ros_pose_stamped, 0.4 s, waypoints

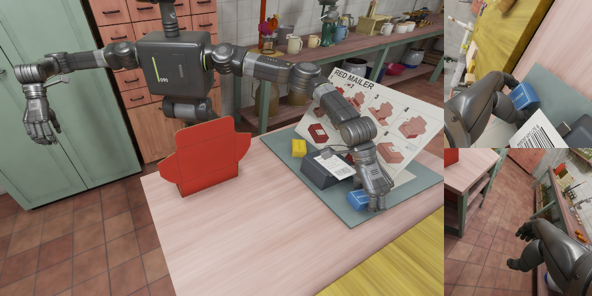R 450 -323 972, 0 0 -100, 87 49 0, 57, tips 15 10 125, 21 83 126, 4 83 125, -12 84 121, -27 85 109. L 431 748 857, -18 18 -97, -89 -44 9, 48, tips 15 -13 124, 24 -76 126, 7 -76 125, -10 -41 57, -22 -41 52. Base. Camera 959 451 1430, -75 -21 -62, -24 97 -4
right_pose: {position: {x: 0.4504, y: -0.3233, z: 0.9717}, orientation: {x: -0.504, y: -0.864, z: -0.001, w: 0.001}}
right_gripper: {position: 0.0573}
right_thumb: {thumb_x: 0.0153, thumb_y: 0.0103, thumb_z: 0.1247}
right_index: {index_x: 0.0214, index_y: 0.0825, index_z: 0.1258}
right_middle: {middle_x: 0.0037, middle_y: 0.0828, middle_z: 0.1253}
right_ring: {ring_x: -0.0120, ring_y: 0.0838, ring_z: 0.1214}
right_little: {little_x: -0.0274, little_y: 0.0851, little_z: 0.1090}
left_pose: {position: {x: 0.4315, y: 0.7484, z: 0.8569}, orientation: {x: -0.839, y: 0.529, z: 0.126, w: 0.028}}
left_gripper: {position: 0.0479}
left_thumb: {thumb_x: 0.0152, thumb_y: -0.0130, thumb_z: 0.1245}
left_index: {index_x: 0.0240, index_y: -0.0761, index_z: 0.1256}
left_middle: {middle_x: 0.0067, middle_y: -0.0758, middle_z: 0.1253}
left_ring: {ring_x: -0.0098, ring_y: -0.0410, ring_z: 0.0575}
left_little: {little_x: -0.0216, little_y: -0.0409, little_z: 0.0523}
base: {forward: 0.0000, left: 0.0000, turn_left: 0.000}

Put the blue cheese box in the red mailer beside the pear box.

right_pose: {position: {x: 0.4505, y: -0.3234, z: 0.9718}, orientation: {x: -0.504, y: -0.864, z: -0.001, w: 0.001}}
right_gripper: {position: 0.0572}
right_thumb: {thumb_x: 0.0154, thumb_y: 0.0103, thumb_z: 0.1247}
right_index: {index_x: 0.0214, index_y: 0.0827, index_z: 0.1258}
right_middle: {middle_x: 0.0037, middle_y: 0.0827, middle_z: 0.1251}
right_little: {little_x: -0.0280, little_y: 0.0842, little_z: 0.1096}
left_pose: {position: {x: 0.4378, y: 0.7428, z: 0.9256}, orientation: {x: -0.836, y: 0.535, z: 0.119, w: 0.025}}
left_gripper: {position: 0.0331}
left_thumb: {thumb_x: 0.0153, thumb_y: -0.0250, thumb_z: 0.1232}
left_index: {index_x: 0.0235, index_y: -0.0711, index_z: 0.1251}
left_middle: {middle_x: 0.0065, middle_y: -0.0693, middle_z: 0.1239}
left_ring: {ring_x: -0.0098, ring_y: -0.0423, ring_z: 0.0562}
left_little: {little_x: -0.0214, little_y: -0.0414, little_z: 0.0513}
base: {forward: 0.0000, left: 0.0001, turn_left: 0.000}
